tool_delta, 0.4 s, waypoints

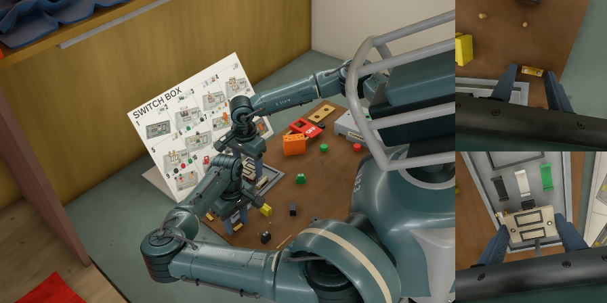R -45 892 972, 0 100 0, -75 0 66, 67. L -87 930 794, 0 100 0, -76 0 -65, 42. Base. Camera 957, -8 64 76, 99 12 0

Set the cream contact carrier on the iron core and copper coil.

R500500504500500500495 L500500499500500500500 B500500500
